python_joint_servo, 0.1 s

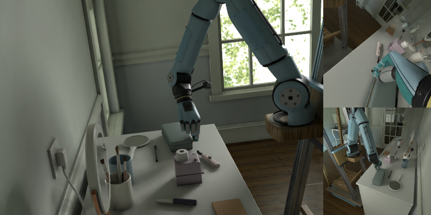R joints 23 24 -3 130 39 56 -154, 578 -130 42, 0 0 -100, -13 99 0, 0, tips 15 42 123, 17 53 125, 6 45 63, -10 43 56, -22 42 51. Torso joints 540. Camera 722 1197 627, -2 -95 -32, -99 6 -11
arm.servo_j([0.404, 0.421, -0.057, 2.268, 0.677, 0.973, -2.696])
arm.gripper.move(0.000)
arm.move_thumb(0.015, 0.042, 0.123)
arm.move_index(0.017, 0.053, 0.125)
arm.move_middle(0.006, 0.045, 0.063)
arm.move_ring(-0.010, 0.043, 0.056)
arm.move_little(-0.022, 0.042, 0.051)
torso.move(0.540)

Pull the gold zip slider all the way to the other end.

arm.servo_j([0.398, 0.424, -0.048, 2.279, 0.690, 0.960, -2.698])
arm.move_thumb(0.016, 0.048, 0.122)
arm.move_index(0.018, 0.048, 0.123)
arm.move_middle(0.006, 0.045, 0.062)
arm.move_ring(-0.010, 0.044, 0.056)
